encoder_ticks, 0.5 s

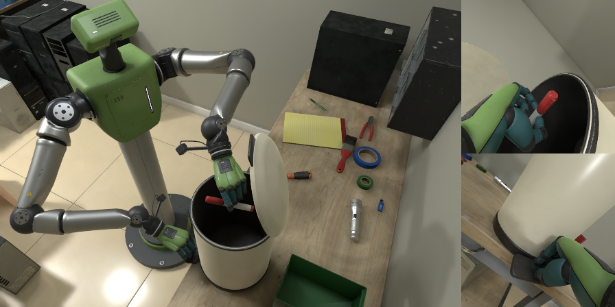R joints 51 52 -73 108 -163 37 -124, 586 -151 909, 35 15 -92, 84 38 38, 0, tips 13 47 122, 22 51 126, 4 51 125, -12 51 122, -28 53 110. L joints 109 18 -100 82 -121 43 -127, 696 -60 1219, 42 -14 -90, -77 47 -43, 5, tips 18 -32 106, 18 -59 108, 6 -45 64, -10 -43 57, -22 -42 51. Camera 1016 -365 1966, -47 45 -76, 70 72 -1
2623,2640,1214,3279,189,2467,643,0,13,47,122,22,51,126,4,51,125,-12,51,122,-28,53,110,3292,2249,909,2979,669,2540,605,5,18,-32,106,18,-59,108,6,-45,64,-10,-43,57,-22,-42,51

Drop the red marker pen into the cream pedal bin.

2617,2635,1210,3267,186,2463,643,0,16,52,120,21,44,123,4,47,124,-12,50,122,-28,53,110,3275,2252,903,2983,641,2530,621,3,17,-31,106,19,-55,106,6,-45,66,-10,-42,59,-21,-40,54
